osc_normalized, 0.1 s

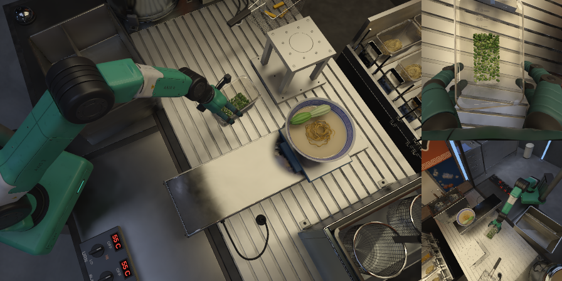R 482 521 80, 36 30 -88, 84 -53 16, 102, tips 18 -58 147, 18 60 146, -18 55 146, -18 -57 147. Camera 575 75 991, -10 32 -94, 94 34 1

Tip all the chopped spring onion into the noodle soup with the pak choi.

[0.000, 0.000, 0.000, 0.000, 0.000, 0.000, -0.61, 0.000, 0.020, 0.000, 0.000, 0.000, 0.000, 0.000, 0.019, -0.001, 0.000, -0.038, -0.001]
